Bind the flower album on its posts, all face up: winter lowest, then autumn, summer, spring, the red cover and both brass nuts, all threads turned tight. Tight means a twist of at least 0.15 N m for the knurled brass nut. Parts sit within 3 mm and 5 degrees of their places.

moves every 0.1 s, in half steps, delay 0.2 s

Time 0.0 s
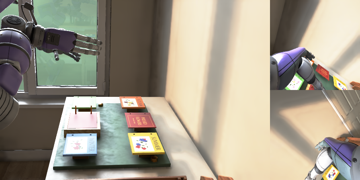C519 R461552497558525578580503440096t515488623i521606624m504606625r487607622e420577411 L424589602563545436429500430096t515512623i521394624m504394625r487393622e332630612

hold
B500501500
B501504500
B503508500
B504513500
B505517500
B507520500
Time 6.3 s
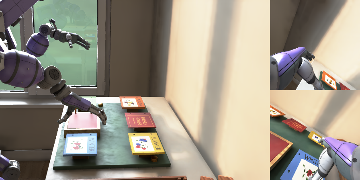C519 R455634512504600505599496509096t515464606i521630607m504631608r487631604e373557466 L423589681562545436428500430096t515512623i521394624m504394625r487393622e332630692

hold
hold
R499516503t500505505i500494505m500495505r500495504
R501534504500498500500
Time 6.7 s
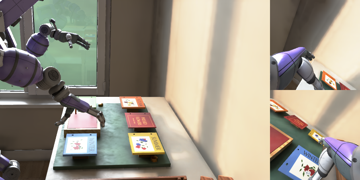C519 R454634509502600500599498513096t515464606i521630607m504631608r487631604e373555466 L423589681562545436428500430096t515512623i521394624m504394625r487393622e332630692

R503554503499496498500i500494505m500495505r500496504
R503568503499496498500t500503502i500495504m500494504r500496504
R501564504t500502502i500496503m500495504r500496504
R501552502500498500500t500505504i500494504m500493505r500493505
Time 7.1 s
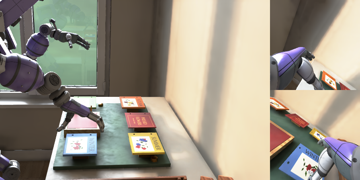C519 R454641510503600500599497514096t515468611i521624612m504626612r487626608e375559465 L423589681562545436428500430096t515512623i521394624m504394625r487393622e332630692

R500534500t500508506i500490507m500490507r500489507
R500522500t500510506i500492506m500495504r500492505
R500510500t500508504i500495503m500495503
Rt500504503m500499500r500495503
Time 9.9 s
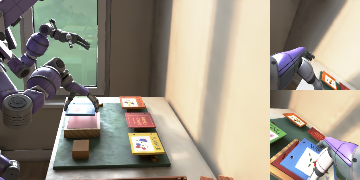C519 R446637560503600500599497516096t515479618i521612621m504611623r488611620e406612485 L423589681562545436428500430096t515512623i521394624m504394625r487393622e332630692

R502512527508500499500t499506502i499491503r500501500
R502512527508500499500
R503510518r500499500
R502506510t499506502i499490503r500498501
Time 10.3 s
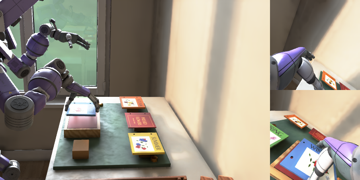C519 R447639564503600504599496516096t515478618i521612621m504611623r488611619e406614487 L424589681562545436428499430096t515512623i521394624m504394625r487393622e332630692

R500506504m500496500r500497501
R500510500t499507502
R499514498t499508503i500489504r500497501
R499516498t499510503i500488504m500495501r500497501
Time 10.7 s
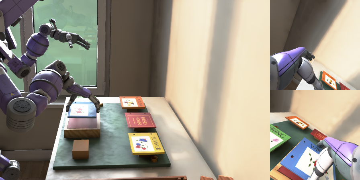C519 R447641567503600506599496516096t515479618i521612621m504611623r488611620e407616489 L423589681562545436428500430096t515512623i521394624m504394625r487393622e332630692

R500512500t499511503i500487504r500496501
Rt499510503
Rt498508502i500488504
hold
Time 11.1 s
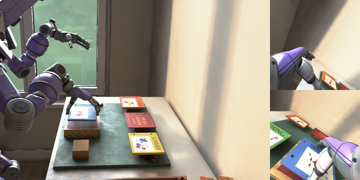C519 R447644567503600506599496516096t516480619i521613620m504611623r487611620e406617488 L423589681562545436428500430096t515512623i521394624m504394625r487393622e332630692

hold
R500498500497500499500
R500496500495500498500t497507502r501496501
R500498500496500500500
R500502500
hold
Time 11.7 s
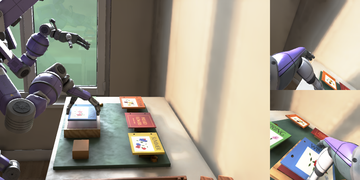C519 R447643567504600505599495516096t516480619i521613620m504611623r487611619e406617489 L423589681562545436428500430096t515512623i521394624m504394625r487393622e332630692

R498500501t498506501m500495501r500497501
Ri499489504
R497500499
Rt498507502i499488504r501496501
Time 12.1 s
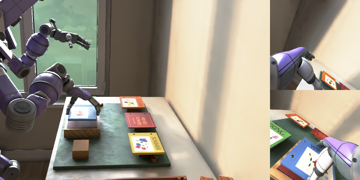C519 R447644567504600504599496516096t516480618i521613620m504611623r488611619e407617489 L423589681562545436428500430096t515512623i521394624m504394625r487393622e332630692

R499500498t498508503i500487505m500494501
R501500497
R502500499m500495501
R502504499t497508502i499489504r500497501
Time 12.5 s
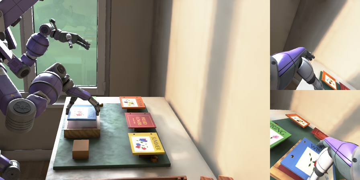C519 R447644567504600504599495516096t516480618i521613621m504611623r488611619e406617489 L423589681562545436428500430096t515512623i521394624m504394625r487393622e332630692

R501506502t497505501i499490503m500496501
Rt497503501i499491503m500497501
Rt498502500i500492503
Rt499503501i500491503
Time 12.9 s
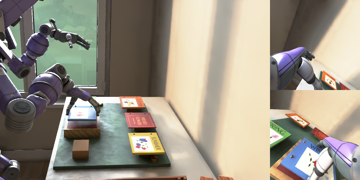C519 R447645567504600504599496516096t515480618i521613621m504611623r488611619e406617489 L423589681562545436428500430096t515512623i521394624m504394625r487393622e332630692

Ri500492503
R500502500t499506502i500491503
R498512501t499507502
R498524501499500498500t503506502i500494502m500498500r500498501
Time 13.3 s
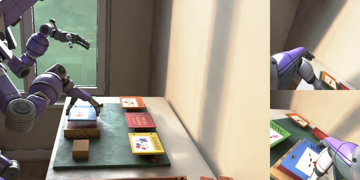C519 R447645567504600504599496516096t515478617i521612621m504611623r488610620e406617489 L424589681562545436428500430096t515512623i521394624m504394625r487393622e332630692

R500528500t499501501i500498501m500499500r500499500
R500522500t499498500i499500500m500500499r500500499
R500512500t500497499i500501499m500501499r500501499
R500502500t499498498i500501499m500502499r500502499
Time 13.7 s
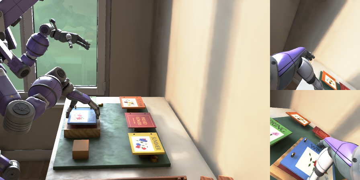C519 R447649567505600504599495516096t517479618i521613621m504611623r488611620e405619489 L423589681562545436428500430096t515512623i521394624m504394625r487393622e332630692

Rt500498498i500502499m500503499r500503499
Rt499495496i500507495m500507495r500508495
Rm500508494r500508494
Rt500499499r500507495
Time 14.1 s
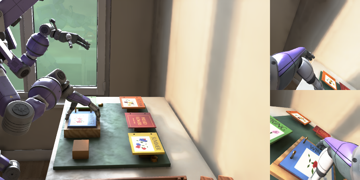C519 R447650567505600504599495516096t515475616i521614620m504613622r488612618e404619488 L423589681562545436428500430096t515512623i521394624m504394625r487393622e332630692

R500496500m500503498
R500478500
R503456503
R515438518
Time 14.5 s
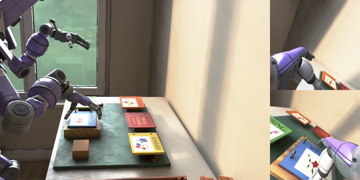C519 R447650567505600504599495516096t515472614i521620615m504621616r487621612e404619488 L423589681562545436428500430096t515512623i521394624m504394625r487393622e332630692

R530434538
R547458561498500501500e562498577
R563486581e563492585
R568504588498500501500e558480583
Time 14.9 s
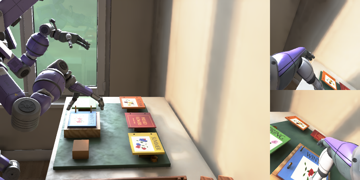C519 R450638571505600504599495516096t515473614i521621615m504621616r487621612e411617495 L423589681562545436428500430096t515512623i521394624m504394625r487393622e332630692

R571506591e550480586
R571506591500500500500e540488592
R570506589e531492593
R570506589e526490595
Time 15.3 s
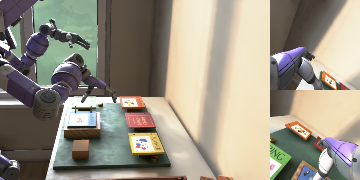C519 R464637589503600502599496516096t515473614i521621615m504621616r487621612e424614513 L423589681562545436428500430096t515512623i521394624m504394625r487393622e332629692

R568506588499500498500e521482595
R569506589e520464597
R571506591500500500500e515454599
R570506587500500500500e508444600
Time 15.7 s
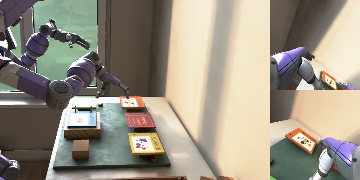C519 R479638608503600501599497516096t515473614i521621615m504621616r487621612e430611534 L424589681562545436428500430096t515512623i521394624m504394625r487393622e332630692

R566508584e501432604
R553504565e491444589
R538502543e489462571
R521502522
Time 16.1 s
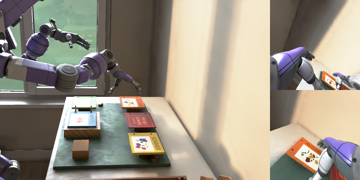C519 R493639627501600500599499516096t515473614i521621615m504621616r487621612e431599557 L424589681562545436428500430096t515512623i521394624m504394625r487393622e332629692

hold
hold
hold
hold
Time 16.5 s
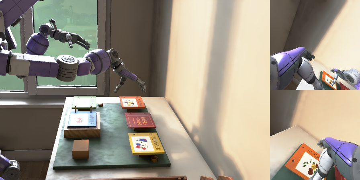C519 R498639633502600500599498516096t515473614i521621615m504621616r487621612e429593566 L423589681562545436428499430096t515512623i521394624m504394625r487393622e332630692

R500502500
hold
R500502500
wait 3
R512518493
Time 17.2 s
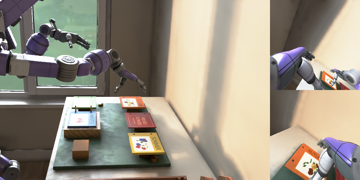C519 R498640633503600501599497516096t515473614i521621615m504621616r487621612e429594566 L423589681562545436428500430096t515512623i521394624m504394625r487393622e332630692

R522536490
R518554491
R507558497t500503502i500497502m500497502r500498502
R502548499t500505504i500494504m500495504r500492506
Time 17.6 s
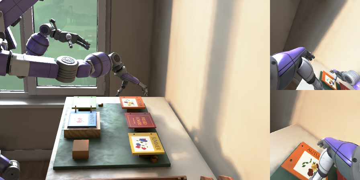C519 R501645632502600501599498516096t515473614i521621615m504621616r487621612e429595567 L423589681562545436428500430096t515512623i521394624m504394625r487393622e332630692

R500530500t500505503r500495503
R502514499i500495504m500495504r500494504
Rt500501500i500497502m500494503r500496502
Rt500508502i500494502m500497500r500496503
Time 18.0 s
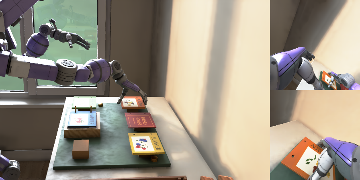C519 R501654631502600501599498516096t515477617i521616618m504616620r488615616e427599570 L423589681562545436428500430096t515512623i521394624m504394625r487393622e332630692

Rt500520506i500487504m500495500r500497502
R500498500t501529507i500483504m500493500
R500480500m500492501r500493502
R499456498t500528507i499481506m500489503r500492502
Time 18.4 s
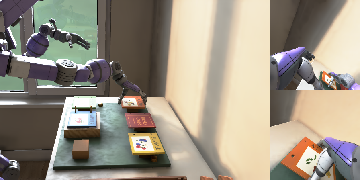C519 R501654631503600501599497516096t515480618i521614619m504612621r488613619e427599570 L423589681562545436428500430096t515512623i521394624m504394625r487393622e332630692

R495426493t499528506i499480506
R488410485t498529506r500494502
R470434462t498528506i500483506m500491502r501496501
R450466438t498524505i500485505m500492501
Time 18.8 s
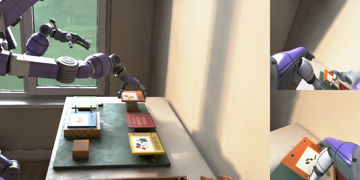C519 R501642631503600501599497516096t516481619i521613620m504611622r487611619e429595567 L424589681562545436428500430096t515512623i521394624m504394625r487393622e332630692

R439490419t498521505i500485505e516522380
R433498414t497518504i500486504m501492501r500496501e505526385
R433502414t497516504i500487504
R432506412t497515504m501493502
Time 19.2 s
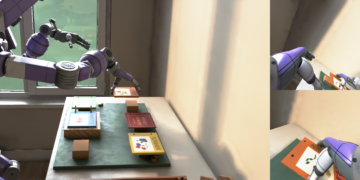C519 R490635617504600501599496516096t516482619i521614620m504612622r488612619e434595546 L424589681562545436428500430096t515512623i521394624m504394625r487393622e332630692

R432506412t497514504
R433504414
R430504413
R432504412t498514504i500489504r501497501
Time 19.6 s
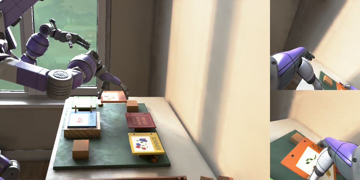C519 R476636598504600501599496516096t515481619i521614619m504612622r488612618e432598523 L423589681562545436428500430096t515512623i521394624m504394625r487393622e332630692

R432506412t499514504
R432506412t499513504m500494501
R433504414r500496501
R437504419
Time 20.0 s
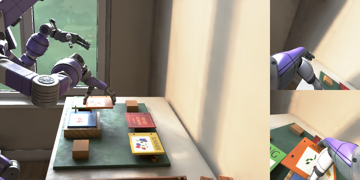C519 R461637579503600501599496516096t515481619i522614619m504612622r488612618e425598502 L423589681562545436428500430096t515512623i521394624m504394625r487393622e332630692

R446504433t499512504i499490504
R462504452
R480502476r500497501
Rt500512503i499491503m500495501r500498501
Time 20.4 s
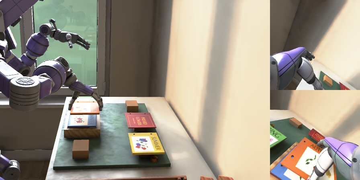C519 R449637563503600501599497516096t515480619i521613620m504612622r488612618e413595485 L423589681562545436428500430096t515512623i521394624m504394625r487393622e332630692

Rt500511503i499492503
Rt500510503
Rt499510503r500496502
Ri500490503
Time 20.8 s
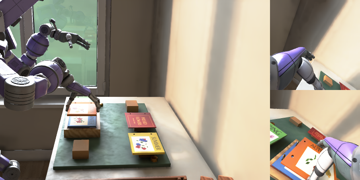C519 R448638561503600501599497516096t516481619i521614619m504612622r488612618e410594482 L424589681562545436428499430096t515512623i521394624m504394625r487393622e332630692

R502498499t498510503r500495502
hold
Rt498512504i500490504m501493502r501494502
Rt498514504i500489504m501493501
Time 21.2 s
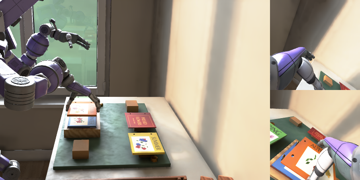C519 R448637561503600501599497516096t516480619i521614619m504612622r487612619e410594482 L423589681562545436428500430096t515512623i521394624m504394625r487393622e332630692

hold
Rt498513504i499490504m500494501r500495502
R499500503i499491503
R496504512
R495510521502500499500t498511503i500491503r500494502
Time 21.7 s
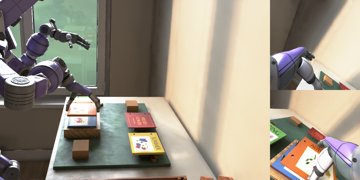C519 R448637561503600501599497516096t516480619i521614620m504612622r488611619e410594482 L423589681562545436428500430096t515512623i521394624m504394625r487393622e332630692

R497514525i500492503
R498514522t497511503r501494502
R497510514t497511503i500491503
R498508507
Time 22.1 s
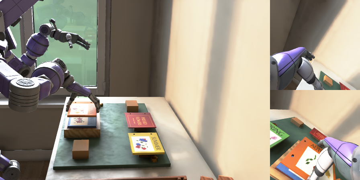C519 R447640566503600501599497516096t516480619i521614619m504612622r487611620e412596485 L423589681562545436428500430096t515512623i521394624m504394625r487393622e332630692

R501508502
R500512500
R499516498t497512503
R500514500
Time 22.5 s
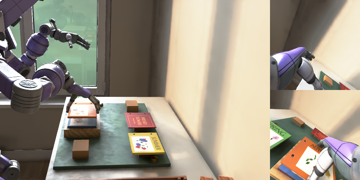C519 R447642567503600501599497516096t515480619i521613619m504612622r488611620e414598487 L423589681562545436428500430096t515512623i521394624m504394625r487393622e332630692

R500508500
Rt497513504i500490504m500493502r500493502
hold
hold
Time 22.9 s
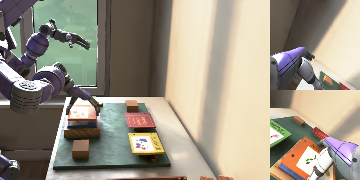C519 R447644567503600501599497516096t515481619i521614619m504612622r488611620e413599486 L423589681562545436428500430096t515512623i521394624m504394625r487393622e332630692

R500514500t497513503r501494502
R500528500t498510503i500493503m500495501r501496501
R500530500497500499500t499503501i500498501m500498500r500499500
R501522502t500499500i500500499m500500499r499500500
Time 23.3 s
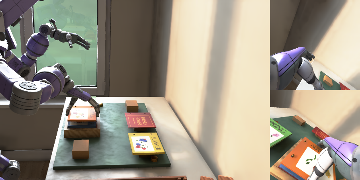C519 R447646567503600501599497516096t515480619i521613620m504611623r487611620e413599486 L423589681562545436428500430096t515512623i521394624m504394625r487393622e332630692

R499512503t500498499i500501499m500501499r500501499
Rt499498499i500501499m500502499r500501499
Rt500498499i500502499m500502499r500502498
Rt500495496i500505496m500507495r500507495
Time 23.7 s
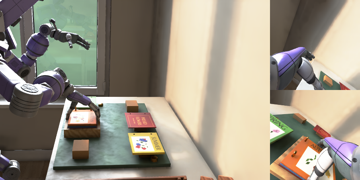C519 R447650567503600500599497516096t515478618i521615618m504613621r487613619e413602487 L423589681562545436428500430096t515512623i521394624m504394625r487393622e332630692

Rt500495496i500505496m500507495r500508494
Rt501497497i500503498
R500496500t500499499
R500478500
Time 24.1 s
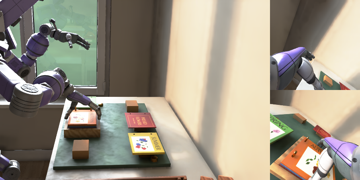C519 R447650567503600500599497516096t515473615i521620615m504620617r487620613e413602487 L423589681562545436428500430096t515512623i521394624m504394625r487393622e332630692

R503456497
R518438487
R539432472
R566456453
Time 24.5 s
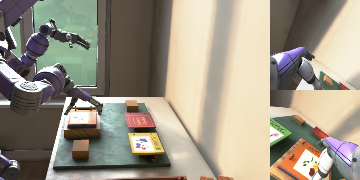C519 R447644567503600500599497516096t515473614i521620615m504621616r487621612e413600487 L423589681562545436428500430096t515512623i521394624m504394625r487393622e332630692

R583488442
R592504437
R595506436
R593506436
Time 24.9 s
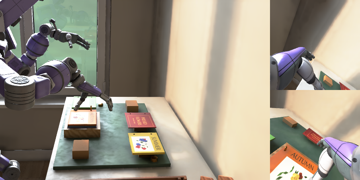C519 R462636557503600500599497516096t515473614i521620615m504621616r487621612e410594482 L423589681562545436428500430096t515512623i521394624m504394625r487393622e332630692

R592506437e503490501
R592504437
R595504434
R592506437500500500500
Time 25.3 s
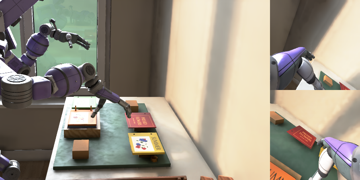C519 R483638543503600500599497516096t515473614i521620615m504621616r487621612e408592480 L423589681562545436428500430096t515512623i521394624m504394625r487393622e332630692

R593506436
R590504440
R587504441
R566504455
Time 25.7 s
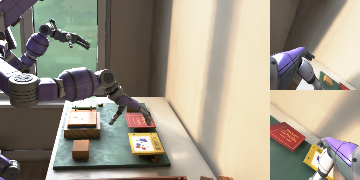C519 R503639529502600501599498516096t515473614i521620615m504621616r487621612e413592484 L423589681562545436428500430096t515512623i521394624m504394625r487393622e332630692

R546504469
R524502484
hold
hold
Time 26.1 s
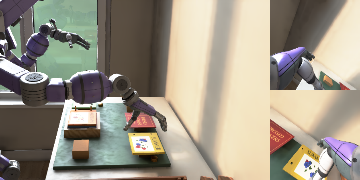C519 R516639520502600501599498516096t515473614i521620615m504621616r487621612e419593492 L424589681562545436428500430096t515512623i521394624m504394625r487393622e332630692

hold
R500520496500502500500
R501540491500504500500
R501556491500504500500
